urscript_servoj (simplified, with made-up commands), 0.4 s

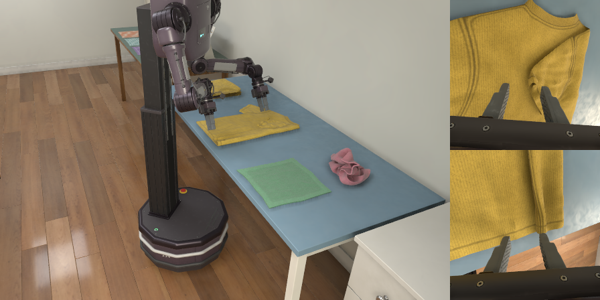R joints 18 12 -102 97 -2 -106 58, 167 10 832, 32 -35 -88, 59 -65 48, 42. L joints -14 -3 41 98 -73 -54 75, 368 308 840, 38 -29 -88, 59 -66 47, 45. Torso joints 871. Base. Camera 723 -1591 1686, -25 83 -50, 95 30 2
right: servoj([0.3062, 0.2068, -1.7756, 1.6893, -0.0297, -1.8468, 1.0123])
right: rq_move(159)
left: servoj([-0.2423, -0.0544, 0.7069, 1.7113, -1.2827, -0.9404, 1.3116])
left: rq_move(150)
set_torso([0.871])
set_base([0.000, 0.000, 0.0000])

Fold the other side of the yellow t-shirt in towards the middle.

right: servoj([0.2437, 0.1971, -1.7299, 1.7078, -0.0209, -1.7871, 0.9781])
left: servoj([-0.2790, 0.0481, 0.6627, 1.7361, -1.3458, -0.9819, 1.4582])
